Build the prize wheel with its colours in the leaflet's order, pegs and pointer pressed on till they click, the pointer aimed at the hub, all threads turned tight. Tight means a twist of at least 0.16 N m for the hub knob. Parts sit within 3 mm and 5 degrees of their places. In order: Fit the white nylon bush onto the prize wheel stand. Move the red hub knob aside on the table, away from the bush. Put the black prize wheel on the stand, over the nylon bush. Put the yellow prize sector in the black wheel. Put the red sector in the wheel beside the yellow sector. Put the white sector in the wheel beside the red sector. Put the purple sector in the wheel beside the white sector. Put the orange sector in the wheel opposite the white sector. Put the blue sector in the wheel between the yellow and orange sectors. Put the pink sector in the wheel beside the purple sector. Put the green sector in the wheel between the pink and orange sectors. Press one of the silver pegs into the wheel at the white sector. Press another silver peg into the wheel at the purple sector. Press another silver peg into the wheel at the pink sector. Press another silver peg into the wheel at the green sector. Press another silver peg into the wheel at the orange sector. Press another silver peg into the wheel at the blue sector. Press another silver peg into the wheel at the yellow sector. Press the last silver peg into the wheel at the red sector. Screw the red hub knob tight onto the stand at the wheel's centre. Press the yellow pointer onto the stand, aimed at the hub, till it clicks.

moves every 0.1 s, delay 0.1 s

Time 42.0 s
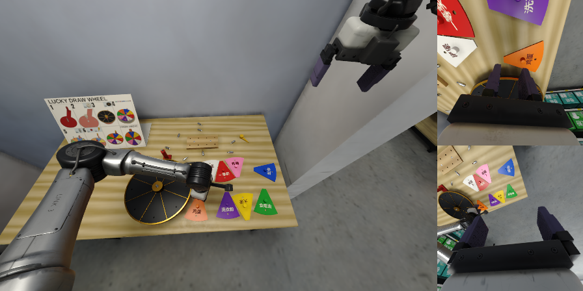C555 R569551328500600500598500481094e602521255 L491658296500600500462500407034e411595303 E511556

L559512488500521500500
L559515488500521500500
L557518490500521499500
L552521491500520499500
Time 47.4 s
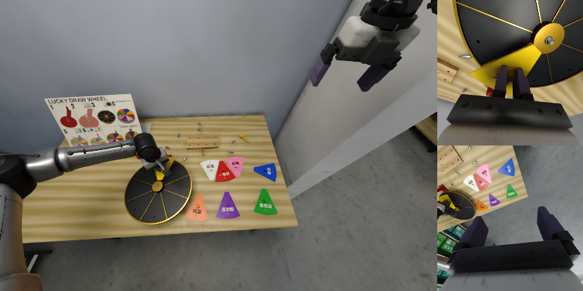C555 R569551328500600500598500481094e602521255 L430661328500600499416499446015e371582282 E511556

L494508503
Le501499501
hold
hold
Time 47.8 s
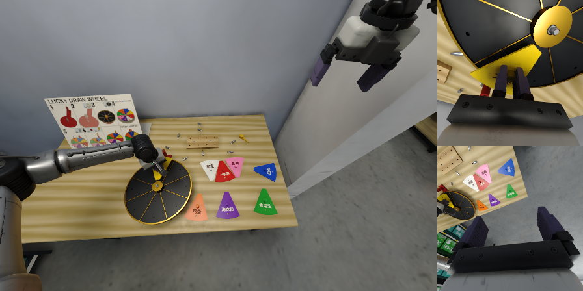C555 R569551328500600500598500481094e602520255 L428663329500600500416500446015e371582282 E511556

hold
hold
hold
L500507501502499500500
L500513502505499500500
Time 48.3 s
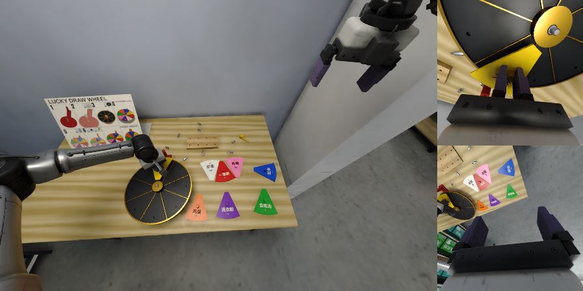C555 R569551328500600500598500481094e602521255 L428664329500600501416500446015e371583282 E511556

L500516502504499500500
L500515501
L500510499
L500505497499500500500
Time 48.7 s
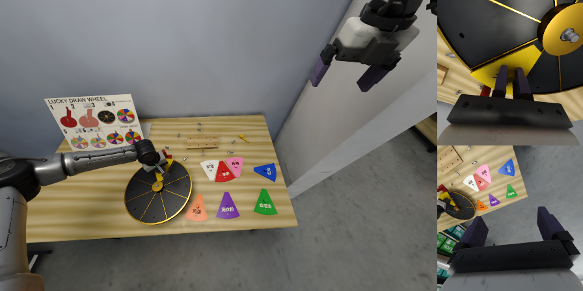C555 R569551328500600500598500481094e602521255 L428670329500600504416502445015e372585282 E511556

L500502496498500500500
L500502497498500500500
L500502499498500500500
L500502501498500500500
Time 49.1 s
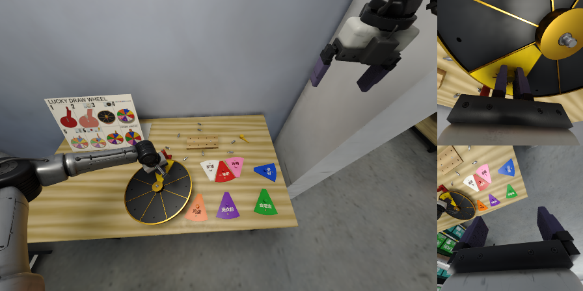C555 R569551328500600500598500481094e602521255 L428671328500600502416501445015e372586283 E511556

L500502501498500500500
L500501502
hold
L500501501500500500519
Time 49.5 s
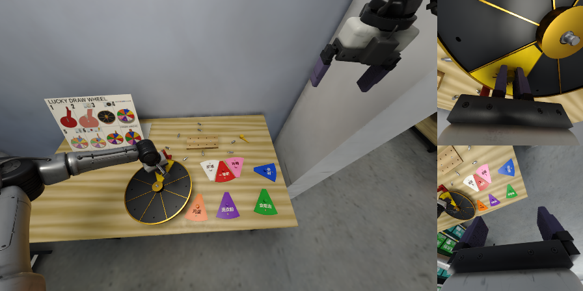C555 R569551328500600500598500481094e602521255 L428671329500600500416500445015e373586283 E511556

L500501500
hold
hold
hold
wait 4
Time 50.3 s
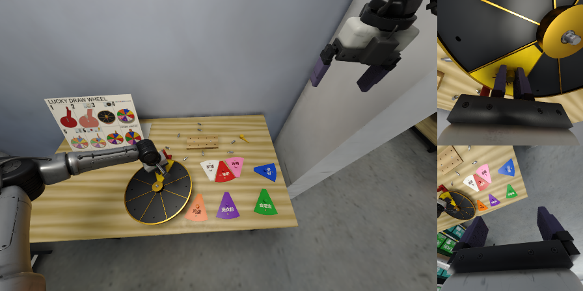C555 R569551328500600500598500481094e602521255 L428671329500600500416500445026e373586283 E511556

hold
hold
hold
L500496500
L501491500500499500500
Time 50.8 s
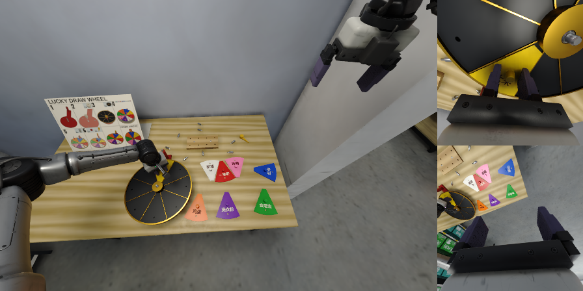C555 R569551328500600500598500481094e602521255 L428671329500600500416500445034e373586283 E511556

L508485501500494500500
L517482501500487500500e506493507
L533483502500477500500e515494515
L545487503500468500500
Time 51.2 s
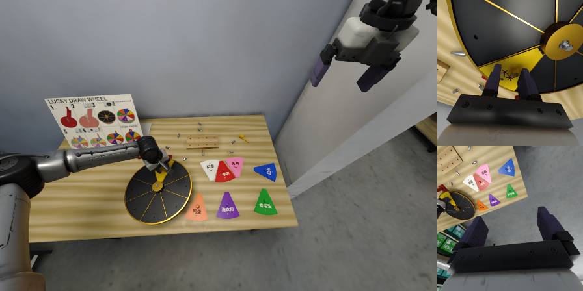C555 R569551328500600500598500481094e602521255 L435664329500600500428500430034e375584286 E511556

L554492503500463500500
L557496503500461500500
L558500503500459500500
L558503503500459500500e545511523
